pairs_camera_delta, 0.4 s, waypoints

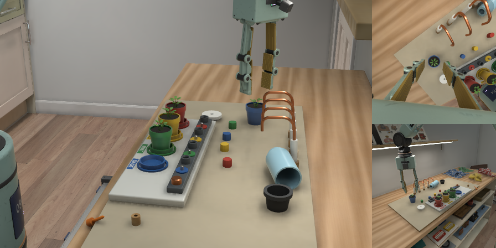R 182 -109 1418, -1 93 36, -78 23 -59, 65. Base. Camera 1412, -1 -93 -37

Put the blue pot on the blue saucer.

position x=+0 y=+46 z=+17 rotation rx=+0.6 ry=+0.2 rz=-0.7 | base forward=+0 left=+0 turn_left=+0.0
